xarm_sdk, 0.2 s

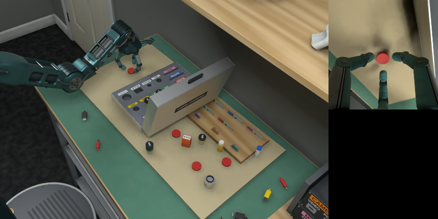R 646 37 906, 0 0 -100, -87 -49 0, 46, tips 0 -31 153, 27 16 153, -27 16 152. Base. Camera -47 -887 1900, 47 48 -75, 73 -69 1
arm.set_servo_cartesian([645.8, 36.9, 906.1, 179.8, -0.1, -60.8])
arm.set_gripper_position(265)
arm.move_thumb(0.0, -31.3, 152.6)
arm.move_index(27.1, 15.6, 152.8)
arm.move_middle(-27.2, 15.7, 152.3)
base.move(0.0, 0.0, 0.0)

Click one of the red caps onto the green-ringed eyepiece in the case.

arm.set_servo_cartesian([645.9, 36.9, 897.5, 179.7, -0.1, -60.9])
arm.set_gripper_position(266)
arm.move_thumb(0.0, -30.9, 152.6)
arm.move_index(27.2, 15.6, 152.7)
arm.move_middle(-26.5, 15.8, 152.3)
base.move(0.1, 0.0, 0.0)
